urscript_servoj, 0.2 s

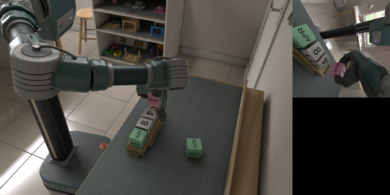R joints 91 51 -104 84 -43 87 22, 494 -157 124, 16 56 -81, -98 16 -9, 39, tips 15 18 124, 24 72 125, 6 72 125, -10 43 56, -22 42 51. Torso joints 716. Base. Camera 606 -775 658, -17 74 -66, 97 23 1
servoj([1.5965, 0.8891, -1.8134, 1.4619, -0.7521, 1.5163, 0.3758])
rq_move(152)
set_thumb([0.015, 0.018, 0.124])
set_index([0.024, 0.072, 0.125])
set_middle([0.006, 0.072, 0.125])
set_ring([-0.010, 0.043, 0.056])
set_little([-0.022, 0.042, 0.051])
set_torso([0.716])
set_base([0.000, 0.000, 0.0000])

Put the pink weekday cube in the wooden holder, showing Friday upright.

servoj([1.5568, 0.8896, -1.8124, 1.4502, -0.7570, 1.4918, 0.3375])
rq_move(191)
set_thumb([0.017, 0.038, 0.120])
set_index([0.023, 0.062, 0.123])
set_middle([0.006, 0.061, 0.122])
set_ring([-0.010, 0.043, 0.055])
set_little([-0.021, 0.041, 0.052])
set_base([0.000, 0.000, -0.0001])
